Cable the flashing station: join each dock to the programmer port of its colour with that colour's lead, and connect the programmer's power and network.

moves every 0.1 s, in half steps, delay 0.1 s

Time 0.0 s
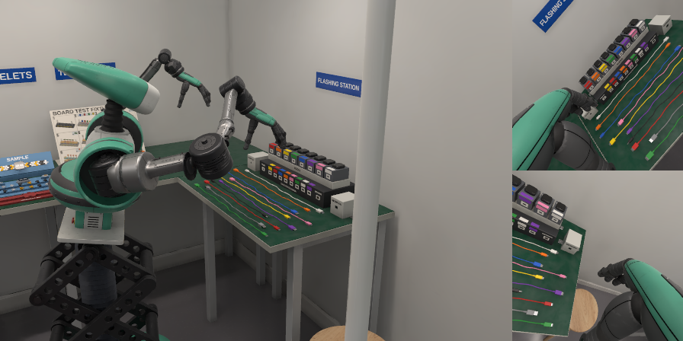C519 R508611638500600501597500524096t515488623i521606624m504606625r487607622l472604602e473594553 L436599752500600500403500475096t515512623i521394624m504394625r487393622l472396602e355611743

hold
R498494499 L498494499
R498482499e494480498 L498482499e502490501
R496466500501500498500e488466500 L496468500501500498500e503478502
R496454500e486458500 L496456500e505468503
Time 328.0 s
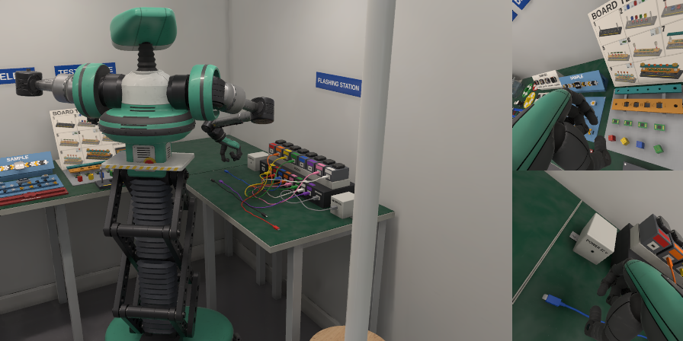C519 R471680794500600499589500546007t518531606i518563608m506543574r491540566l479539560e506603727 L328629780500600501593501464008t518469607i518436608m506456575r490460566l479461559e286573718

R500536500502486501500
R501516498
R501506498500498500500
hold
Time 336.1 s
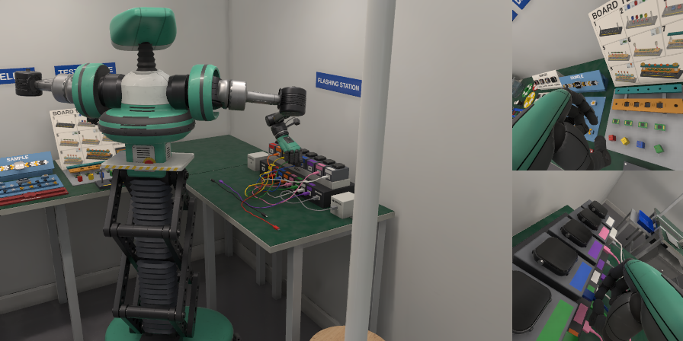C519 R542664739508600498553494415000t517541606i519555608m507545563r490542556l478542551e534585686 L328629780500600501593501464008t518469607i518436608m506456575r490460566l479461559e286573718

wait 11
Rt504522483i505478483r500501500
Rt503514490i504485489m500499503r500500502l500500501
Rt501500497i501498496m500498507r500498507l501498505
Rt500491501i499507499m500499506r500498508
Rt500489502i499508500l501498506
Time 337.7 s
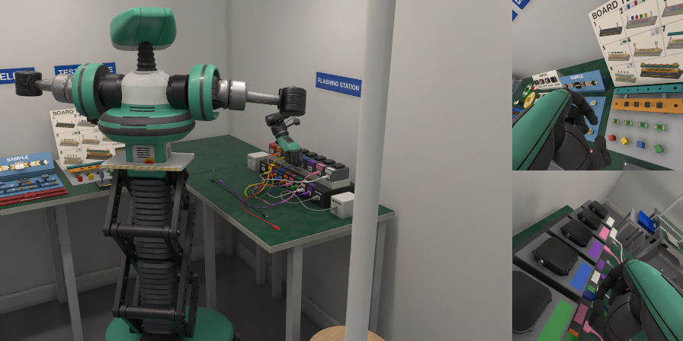C519 R542664739508600498553494415000t518539605i519556606m507543569r490541562l479540555e534585686 L328629780500600501593501464008t518469607i518436608m506456575r490460566l479461559e286573718

Rt500490502i499508501m500500502r500499503
R500500500498500499500t500497500i499505501m500500502r500500502
Ri500501500m500500504l500500501
Ri500499500l500500501
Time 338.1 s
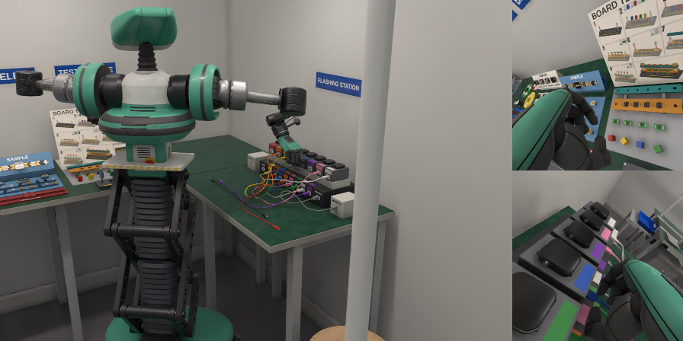C519 R542664740509600497553493416008t517531606i518565608m507543572r490540566l479539559e534585687 L328629780500600501593501464008t518469607i518436608m506456575r490460566l479461559e286573718

R499500497i500498500
R498500496
R497500498
R497498498
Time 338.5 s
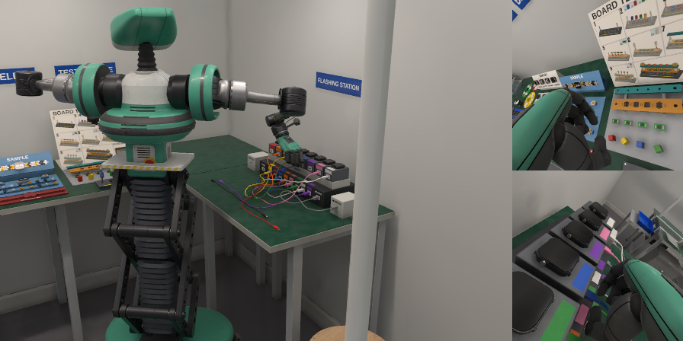C519 R542664739509600497553493415007t517531606i518563608m507543574r490541566l479539560e534585687 L328629780500600501593501464008t518469607i518436608m506456575r490460566l479461559e286573718

R497496498
R495492497
R490484493500496500500
R480478490500492500500
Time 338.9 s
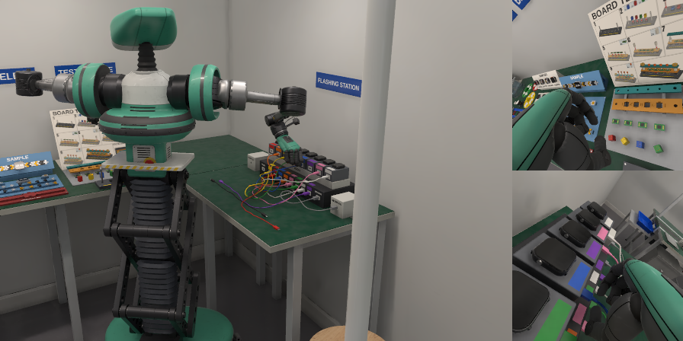C519 R541662739509600497554493416007t517531606i518563608m507543574r490541566l479539560e534584686 L328629780500600501593501464008t518469607i518436608m506456575r490460566l479461559e286573718

R466472483499484502500
R454472480499476502500
R439478484499468502500
R428486494499464502500
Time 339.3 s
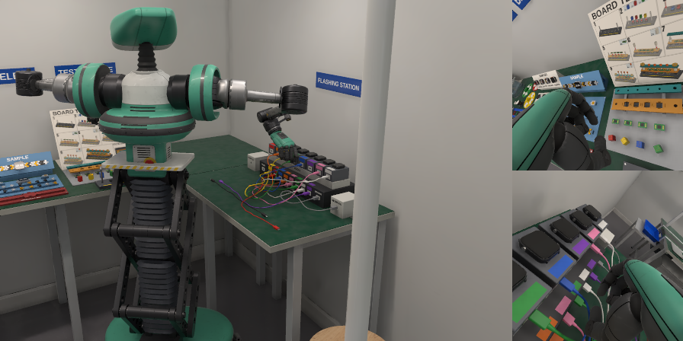C519 R532657735508600498566493425007t517531606i518563608m507543574r490541566l479539560e535582681 L328629780500600501593501464008t518469607i518436608m506456575r490460566l479461559e286573718

R421498508498462503500
R420510520498460503500
R419520529498460503500e491518547
R420524532499460502500e487522553
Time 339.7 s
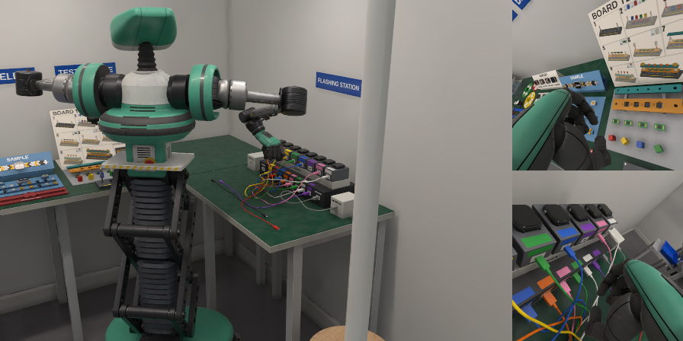C519 R516659739507600499584494447007t517531606i518563608m507543574r490541566l479539560e534585687 L328629780500600501593501464008t518469607i518436608m506456575r490460566l479461559e286573718

R422524533501460503500
R421526530498460503500
R422526533498460503500
R422526533499460502500
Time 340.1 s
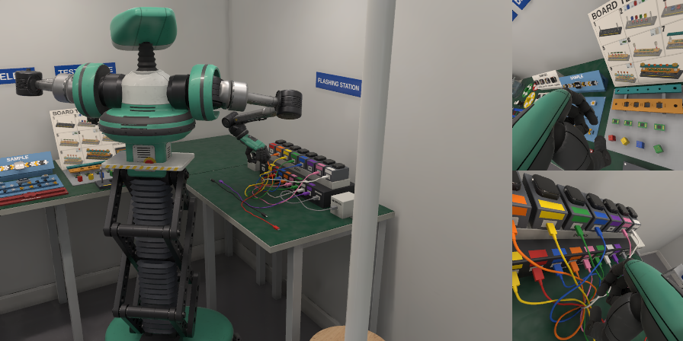C519 R500664746505600500596495472007t517531606i518563608m507543574r490541566l479539560e530591699 L328629780500600501593501464008t518469607i518436608m506456575r490460566l479461559e286573718

R422528533501460503500
R422526533501458503500
R420526532501458503500e465512558
R422526533501460503500e461496568
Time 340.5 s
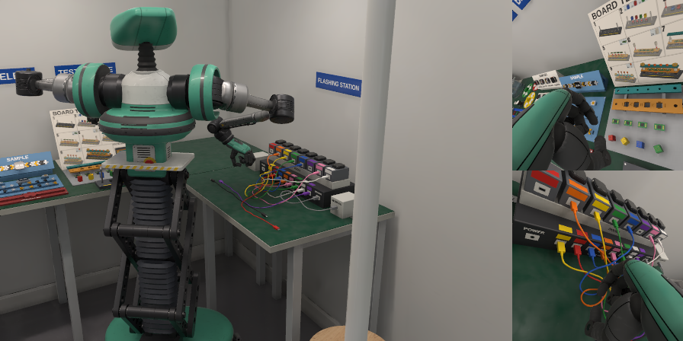C519 R483670752504600501600496501007t517531606i518563608m507543574r490541566l479539560e523596710 L328629780499600501593501464008t518469607i518436608m506456575r490460566l479461559e286573718

R427528532499460502500e460496562
R434532529498460503500e462504547
R446536520498460503500
R462540514500462504500
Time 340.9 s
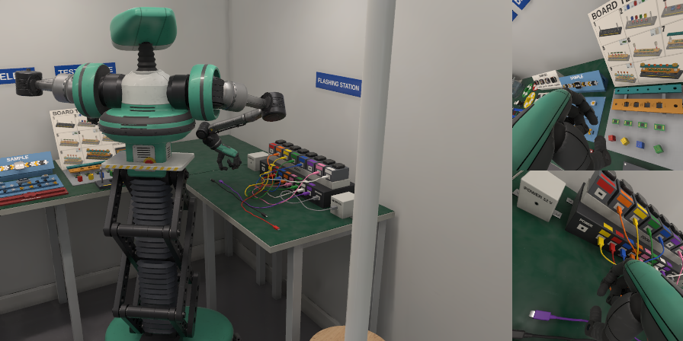C519 R470676758502600500596498529007t517531606i518563608m507543574r490541566l479539560e516596720 L328629780500600501593501464008t518469607i518436608m506456575r490460566l479461559e286573718

R478542508501464503500
R492540505501470503500
R499530502499478502500
R501520498499486502500
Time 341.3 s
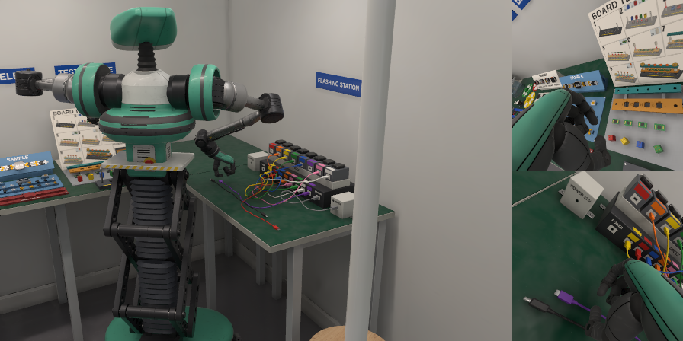C519 R467685760501600500587500550007t517531606i518563608m507543574r490541566l479539560e515598721 L328629780500600501593501464008t518469607i518436608m506456575r490460566l479461559e286573718

hold
hold
hold
R497508508
R492518516
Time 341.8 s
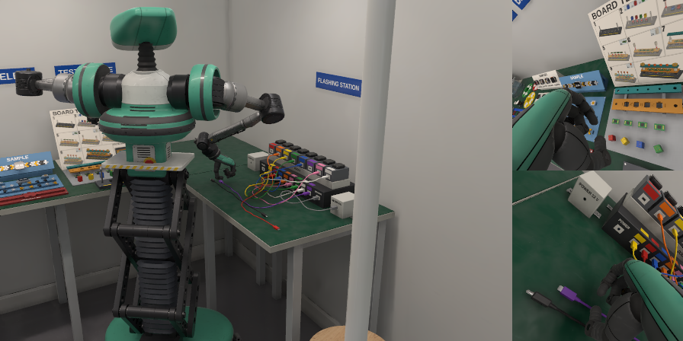C519 R467685759500600500586500551007t517531606i518563608m507543574r490541566l479539560e515598720 L328629780500600501593501464008t518469607i518436608m506456575r490460566l479461559e286573718

R488528518
R489532517502500501500
R492528512
R498520503
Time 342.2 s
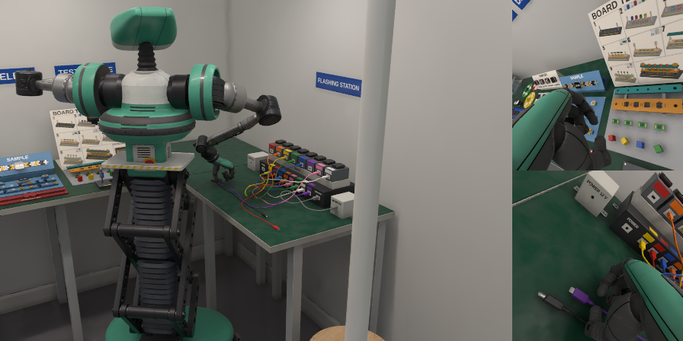C519 R465692763500600500586500551007t517531606i518563608m507543574r490541566l479539560e511601723 L328629780500600501593501464008t518469607i518436608m506456575r490460566l479461559e286573718

hold
hold
hold
Rt500502500i500498501
Rt500504500i500496501
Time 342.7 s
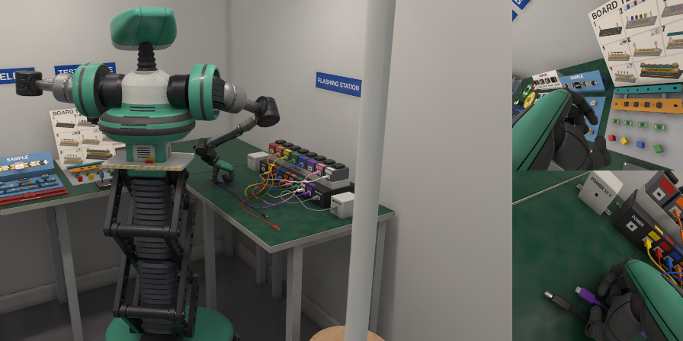C519 R465693763500600501586500551006t517531606i518563607m507543574r490541566l479539560e511602723 L328629780500600501593501464008t518469607i518436608m506456575r490460566l479461559e286573718

hold
Rt500504500i500495500
Ri500495500
hold
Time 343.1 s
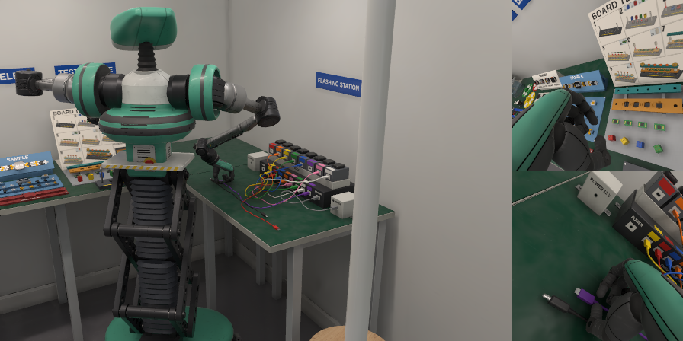C519 R465692764500600501586500551000t517536606i518559608m507543574r490541566l479539560e511602723 L328629780500600501593501464008t518469607i518436608m506456575r490460566l479461559e286573718

Rt500502500i500495500
hold
Rt500502500i500495500
Rt500502500i500495500
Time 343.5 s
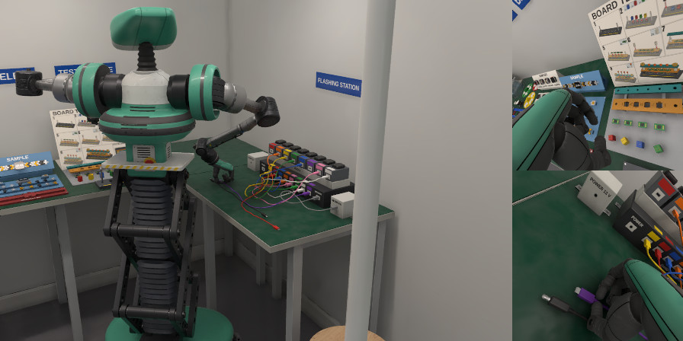C519 R465692764500600501586500551000t517537607i519556608m507543574r490541566l479539560e511602723 L328629780500600501593501464008t518469607i518436608m506456575r490460566l479461559e286573718

Rt500502500
Rt500499500i501495500
Rt501504498i501496498r500500499l500500499
Ri501496498m500500499r500500498
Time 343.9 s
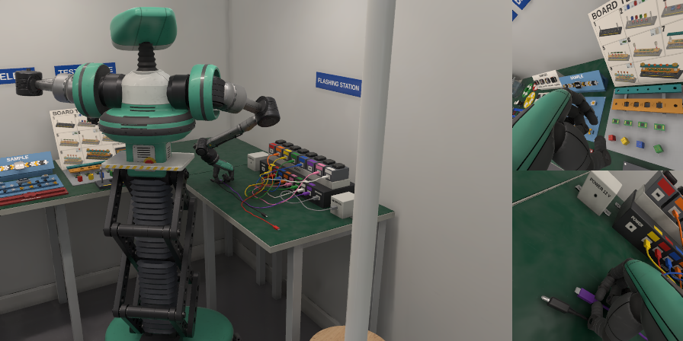C519 R465692764500600501586500551000t517538607i519554608m507543574r490541566l478539559e511602723 L328629780500600501593501464008t518469607i518436608m506456575r490460566l479461559e286573718

Rm500500498l501500498
hold
Rr500500499
hold
R498500499m500500499
R498492499500502500500
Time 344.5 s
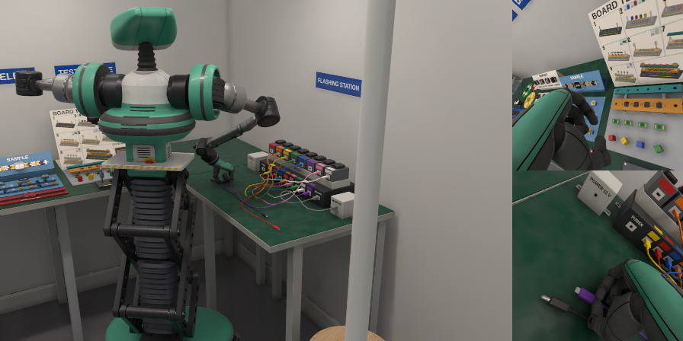C519 R465692763500600501586500551000t518539606i519554608m507543571r490540564l479539557e511602723 L328629780500600501593501464008t518469607i518436608m506456575r490460566l479461559e286573718

R498476499500506500500
R500456500500512500500
R504438498500522500500
R510430492500532500500
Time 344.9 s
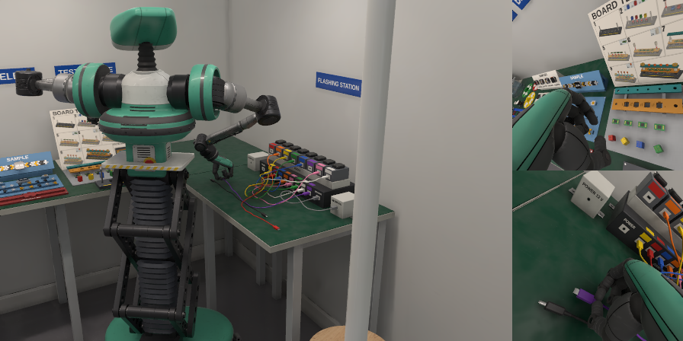C519 R465683763500600501591500541000t518539606i519554608m507543571r490540564l479539557e512599723 L328629780500600501593501464008t518469607i518436608m506456575r490460566l479461559e286573718

R524434485501538498500
R541446474501540498500
R559460464501542498500
R570470457503542499500
